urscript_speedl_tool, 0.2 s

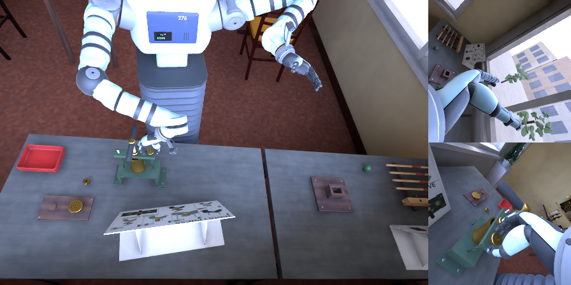R -136 857 498, 0 100 0, -100 0 2, 31, tips 13 18 105, 20 61 105, 5 61 105. L 342 477 567, -11 -17 -98, -92 -35 17, 81, tips 13 10 103, 18 -89 104, 3 -89 105. Base. Camera 1094, 11 83 54, 99 -13 0

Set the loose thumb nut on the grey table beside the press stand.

speedl(in_tool([0.001, -0.001, 0.000, -0.02, 0.01, 1.93]), a=5) # right
rq_move(158) # right
set_thumb([0.000, 0.000, 0.000]) # right
set_index([0.000, 0.000, 0.000]) # right
set_middle([0.000, 0.000, 0.000]) # right
speedl(in_tool([0.000, 0.000, 0.000, 0.00, 0.00, 0.00]), a=5) # left
rq_move(0) # left
set_thumb([0.000, 0.000, 0.000]) # left
set_index([0.000, 0.000, 0.000]) # left
set_middle([0.000, 0.000, 0.000]) # left
set_base([0.000, 0.000, 0.00])
